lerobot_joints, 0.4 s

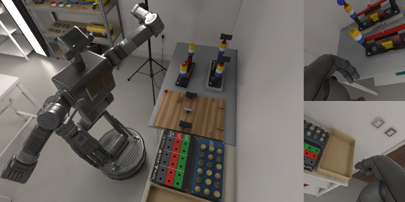R joints 98 64 -48 115 -95 109 -134, 380 -306 450, 0 0 -100, 100 0 0, 96, tips 15 -12 123, 21 106 124, 4 106 125, -13 107 122, -28 104 102. L joints 129 42 66 105 -82 -95 -115, 25 672 308, 0 0 -100, -79 -61 0, 36, tips 15 -21 124, 23 -72 126, 6 -72 125, -10 -40 66, -22 -39 60. Torso joints 380. Base. Camera 743 -406 1126, -36 50 -79, 84 53 -5
{"right_j1.pos": 98.3, "right_j2.pos": 64.1, "right_j3.pos": -47.9, "right_j4.pos": 115.1, "right_j5.pos": -95.1, "right_j6.pos": 109.3, "right_j7.pos": -134.5, "right_grip.pos": 100, "right_thumb_x.pos": 15.0, "right_thumb_y.pos": -12.0, "right_thumb_z.pos": 123.1, "right_index_x.pos": 21.1, "right_index_y.pos": 105.6, "right_index_z.pos": 124.2, "right_middle_x.pos": 4.0, "right_middle_y.pos": 106.3, "right_middle_z.pos": 125.3, "right_ring_x.pos": -12.5, "right_ring_y.pos": 106.7, "right_ring_z.pos": 121.6, "right_little_x.pos": -28.1, "right_little_y.pos": 104.4, "right_little_z.pos": 102.2, "left_j1.pos": 128.8, "left_j2.pos": 42.3, "left_j3.pos": 66.2, "left_j4.pos": 104.8, "left_j5.pos": -82.3, "left_j6.pos": -94.8, "left_j7.pos": -114.9, "left_grip.pos": 37, "left_thumb_x.pos": 15.1, "left_thumb_y.pos": -21.2, "left_thumb_z.pos": 124.5, "left_index_x.pos": 23.3, "left_index_y.pos": -72.2, "left_index_z.pos": 125.5, "left_middle_x.pos": 6.0, "left_middle_y.pos": -72.2, "left_middle_z.pos": 125.3, "left_ring_x.pos": -10.2, "left_ring_y.pos": -40.2, "left_ring_z.pos": 65.8, "left_little_x.pos": -21.7, "left_little_y.pos": -39.3, "left_little_z.pos": 59.9, "t1.pos": 380.0, "forward.pos": 0.0, "left.pos": 0.0, "turn_left.pos": 0.0}

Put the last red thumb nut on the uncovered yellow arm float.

{"right_j1.pos": 98.3, "right_j2.pos": 64.1, "right_j3.pos": -47.9, "right_j4.pos": 115.0, "right_j5.pos": -95.1, "right_j6.pos": 109.3, "right_j7.pos": -134.5, "right_grip.pos": 100, "right_thumb_x.pos": 14.9, "right_thumb_y.pos": -12.0, "right_thumb_z.pos": 123.1, "right_index_x.pos": 21.1, "right_index_y.pos": 105.6, "right_index_z.pos": 124.3, "right_middle_x.pos": 3.9, "right_middle_y.pos": 106.3, "right_middle_z.pos": 125.3, "right_ring_x.pos": -12.6, "right_ring_y.pos": 106.7, "right_ring_z.pos": 121.6, "right_little_x.pos": -28.2, "right_little_y.pos": 104.3, "right_little_z.pos": 102.2, "left_j1.pos": 128.2, "left_j2.pos": 38.6, "left_j3.pos": 64.3, "left_j4.pos": 106.4, "left_j5.pos": -84.3, "left_j6.pos": -97.5, "left_j7.pos": -114.4, "left_grip.pos": 38, "left_thumb_x.pos": 15.0, "left_thumb_y.pos": -21.3, "left_thumb_z.pos": 124.5, "left_index_x.pos": 23.3, "left_index_y.pos": -72.1, "left_index_z.pos": 125.5, "left_middle_x.pos": 6.0, "left_middle_y.pos": -72.0, "left_middle_z.pos": 125.2, "left_ring_x.pos": -9.8, "left_ring_y.pos": -40.1, "left_ring_z.pos": 65.3, "left_little_x.pos": -21.5, "left_little_y.pos": -39.3, "left_little_z.pos": 59.9, "t1.pos": 379.9, "forward.pos": 0.0, "left.pos": 0.0, "turn_left.pos": 0.0}
